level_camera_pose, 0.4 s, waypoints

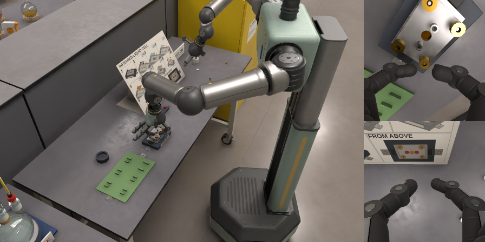R 33 1003 1585, -41 89 19, 42 0 91, 17, tips 0 -18 145, 23 103 129, 0 16 146, -23 102 130. L -114 1085 1091, 0 100 1, 99 0 12, 17, tips 0 18 129, 23 -102 129, 0 -16 131, -23 -100 131. Base. Camera 1146, 0 67 74, 100 0 0
R508751646459589519542500591017t500500500i500500500m500500500r500500500 L472771523500600501599500512017t500500500i500500500m500500500r500500500 B500500500

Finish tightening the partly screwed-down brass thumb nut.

Ri500499501 L472774523500600500599500511010t500495500m500505500r500497497
